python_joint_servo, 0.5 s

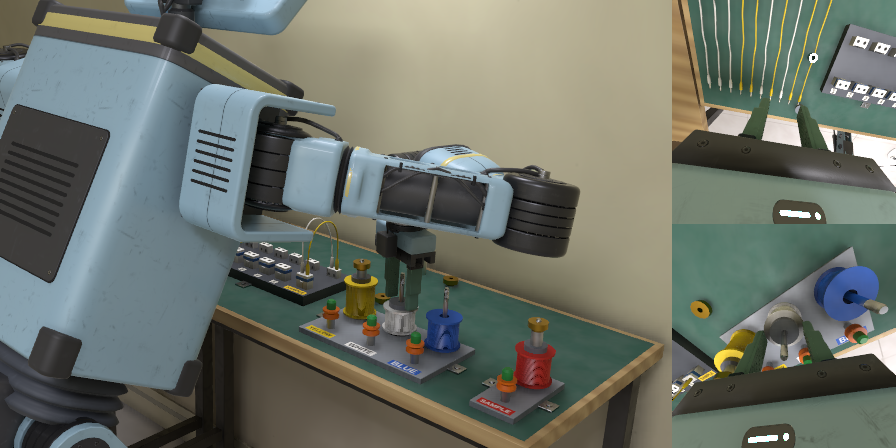R joints 105 55 -90 129 -102 87 -86, 389 -218 73, 1 0 -100, -33 -94 -1, 51. L joints 131 82 -100 132 93 -91 50, 360 365 161, -1 0 -100, 0 -100 0, 39. Torso joints 398. Base. Camera -641 -1011 605, 70 64 -30, 68 -73 3
right.servo_j([1.834, 0.954, -1.563, 2.248, -1.777, 1.513, -1.509])
right.gripper.move(0.051)
left.servo_j([2.287, 1.435, -1.753, 2.300, 1.632, -1.595, 0.864])
left.gripper.move(0.039)
torso.move(0.398)
base.move(0.000, 0.000, 0.000)

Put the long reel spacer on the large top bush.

right.servo_j([2.002, 0.831, -1.496, 2.119, -1.615, 1.613, -1.626])
right.gripper.move(0.034)
left.servo_j([2.295, 1.435, -1.747, 2.300, 1.639, -1.603, 0.864])
torso.move(0.395)
